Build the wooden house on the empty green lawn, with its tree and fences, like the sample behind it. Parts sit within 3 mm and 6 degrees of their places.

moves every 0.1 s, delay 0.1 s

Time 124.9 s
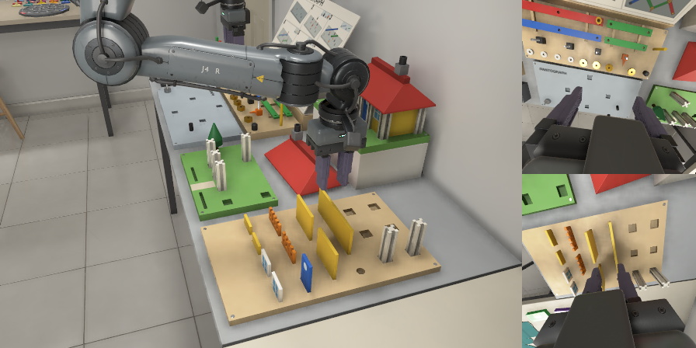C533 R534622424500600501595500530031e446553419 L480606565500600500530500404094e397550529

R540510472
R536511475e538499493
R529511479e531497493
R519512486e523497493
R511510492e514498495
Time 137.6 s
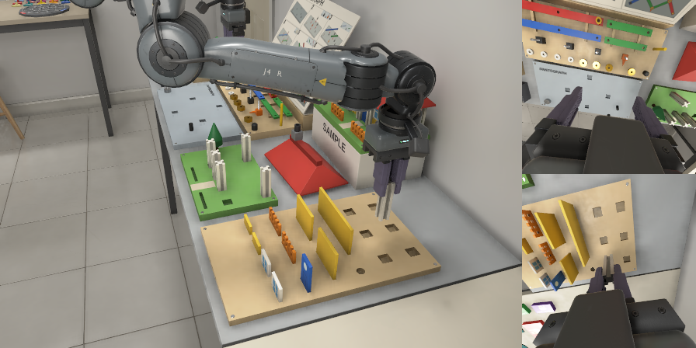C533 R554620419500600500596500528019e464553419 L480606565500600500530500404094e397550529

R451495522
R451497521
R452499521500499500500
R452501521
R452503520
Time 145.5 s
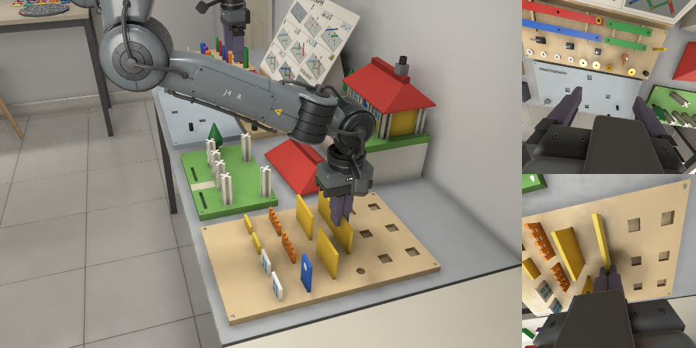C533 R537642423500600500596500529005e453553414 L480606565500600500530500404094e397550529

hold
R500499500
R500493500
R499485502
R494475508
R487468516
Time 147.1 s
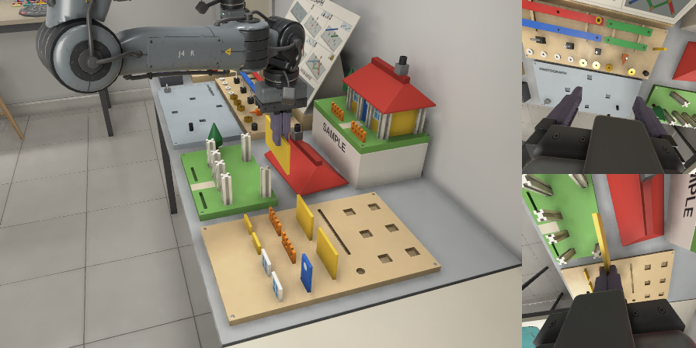C533 R507616459500600499595500530005e436550404 L480606565500600500530500404094e397550529

R475501530
R481505523
R489508514
R495508507
R498507503
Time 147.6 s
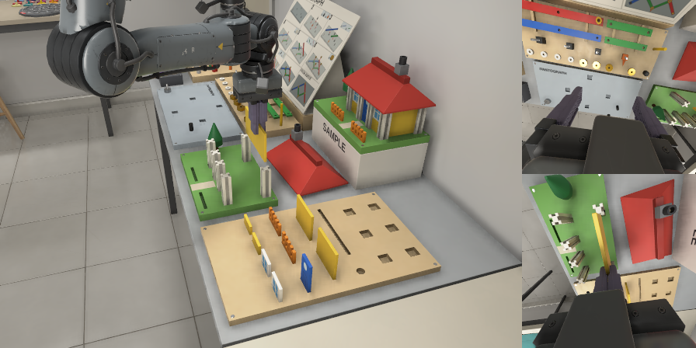C533 R497618472500600499595500530005e442550401 L480606565500600500530500404094e397550529

R500504501
R500503500
hold
hold
hold
hold
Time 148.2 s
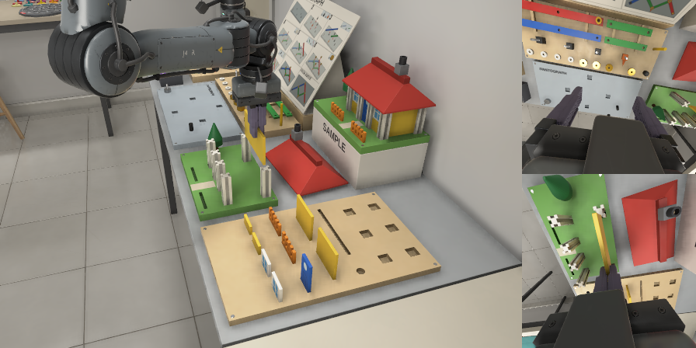C533 R496620472500600500595500530005e443550401 L480606565500600500530500404094e397550529

R500501500500500500504
R500503500
R500505500
R500507500
R500512500
R500517500
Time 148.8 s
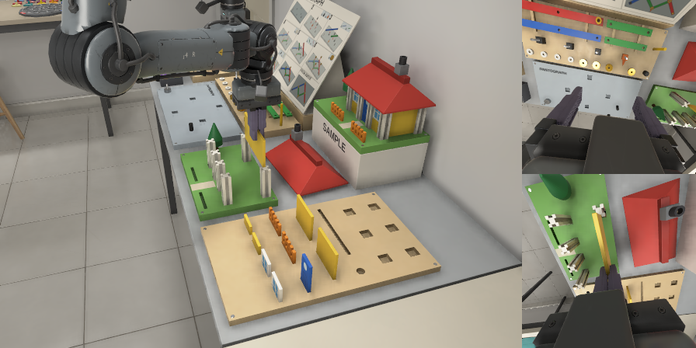C533 R496622472500600500595500530005e443550401 L480606565500600500530500404094e397550529

R500522500
R501525500e500502508
R501525500
R499522500
R500515500
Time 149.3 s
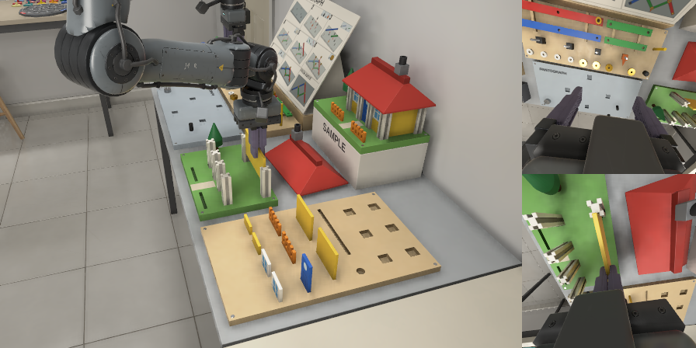C533 R496634472500600500595500530005e443551405 L480606565500600500530500404094e397550529

R500509500
R500504500
hold
hold
R500500500500500500512
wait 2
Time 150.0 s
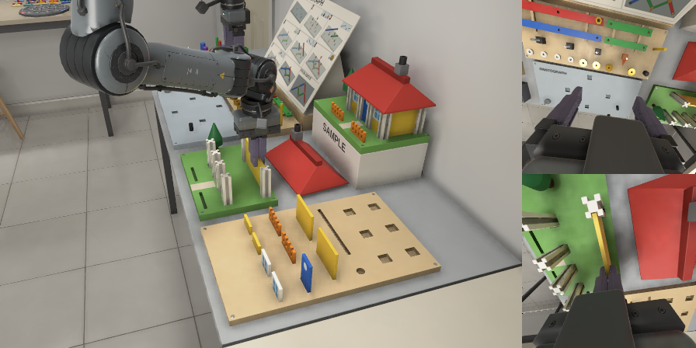C533 R496639472500600500595500530005e444552406 L480606565500600500530500404094e397550529

hold
hold
hold
R500496500
R500488500
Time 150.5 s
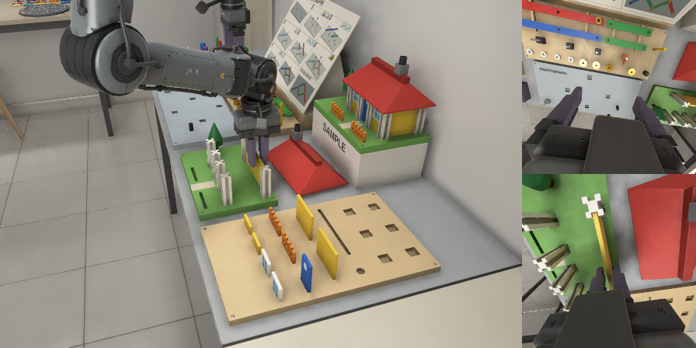C533 R496639472500600500595500530017e444552406 L480606565500600500530500404094e397550529

R504479493
R510472482
R517473470
R522482461
R525491456
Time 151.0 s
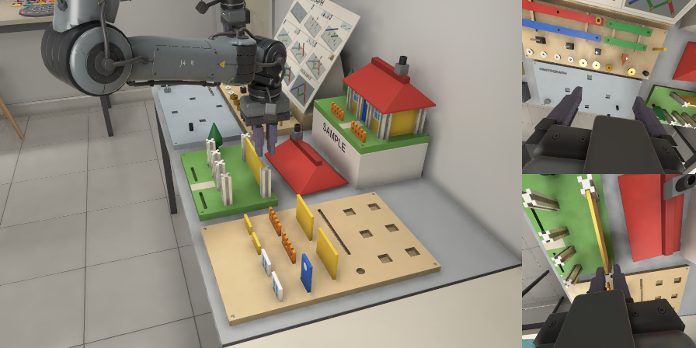C533 R502627463500600500595500530017e440550402 L480606565500600500530500404094e397550529

R526498454
R526503454
R525508454
R522512459
R518515467
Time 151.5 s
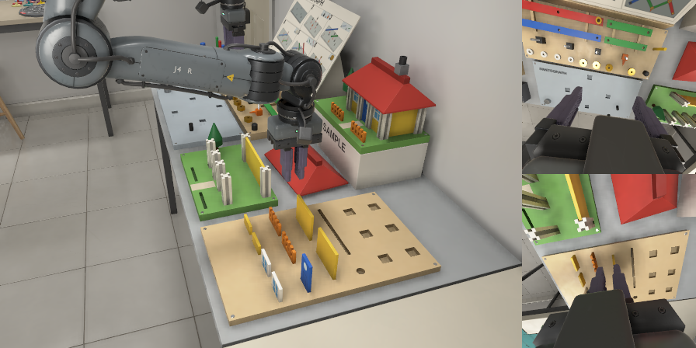C533 R516628438500600500595500530017e433550409 L480606565500600500530500404094e397550529

R513514478
R507512489
R503509496
R501506499
R500504500
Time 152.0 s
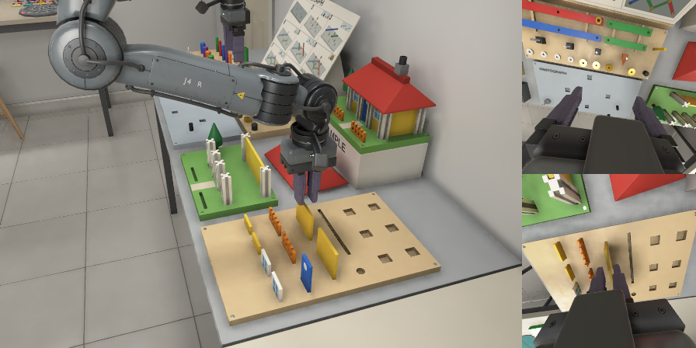C533 R521634430500600500595500530017e437551410 L480606565500600500530500404094e397550529

R500503500
hold
hold
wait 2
R499511500e502500502
R499521500e506501500
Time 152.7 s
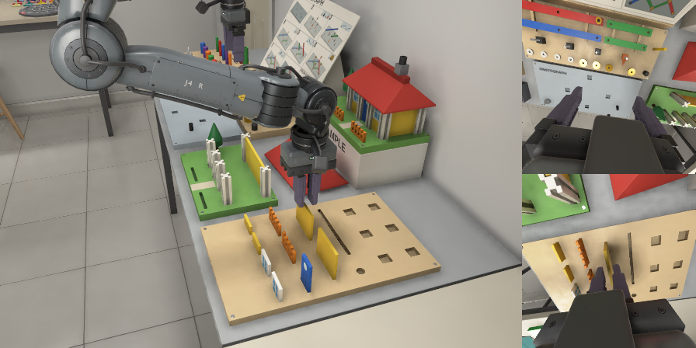C533 R521635430500600500595500530017e438551410 L480606565500600500530500404094e397550529

R500518501
R501508500500501500483
R501503500
hold
hold
